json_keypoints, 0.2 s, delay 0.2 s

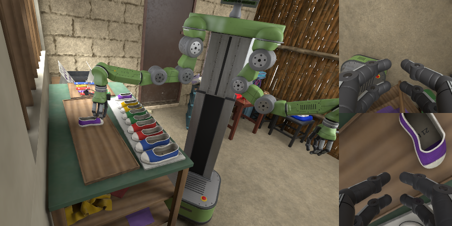R 449 -556 886, 7 -2 -100, -94 -34 -6, 12, tips 19 -14 146, 18 14 146, -18 14 146, -18 -14 146. L 200 563 931, 0 0 -100, 96 27 0, 12, tips 18 15 147, 18 -14 147, -18 -14 147, -18 14 147. Base. Camera 1200 86 1420, -85 -27 -44, -36 92 13
{"right": {"points": [439.7, -554.0, 1006.1, 463.4, -550.5, 887.5, 433.6, -561.2, 885.5], "thumb": [18.5, -14.1, 146.5], "index": [18.4, 13.6, 146.4], "middle": [-18.4, 14.0, 146.5], "ring": [-18.4, -13.8, 146.2]}, "left": {"points": [200.1, 562.8, 1050.6, 215.5, 567.6, 930.6, 184.3, 559.0, 930.6], "thumb": [18.4, 14.6, 146.8], "index": [18.4, -13.8, 146.6], "middle": [-18.4, -14.2, 146.7], "ring": [-18.4, 14.2, 146.7]}, "base": [0.0, 0.0, 0.000]}

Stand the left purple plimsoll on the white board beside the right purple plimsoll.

{"right": {"points": [435.0, -634.8, 1004.4, 459.1, -620.8, 886.6, 438.0, -644.5, 883.7], "thumb": [18.5, -14.3, 146.5], "index": [18.4, 13.4, 146.3], "middle": [-18.4, 13.2, 145.7], "ring": [-18.4, -14.1, 146.3]}, "left": {"points": [200.0, 562.3, 1050.5, 215.8, 567.3, 930.5, 184.1, 558.5, 930.4], "index": [18.4, -14.1, 146.8], "middle": [-18.4, -14.5, 146.8], "ring": [-18.4, 14.6, 146.8]}}
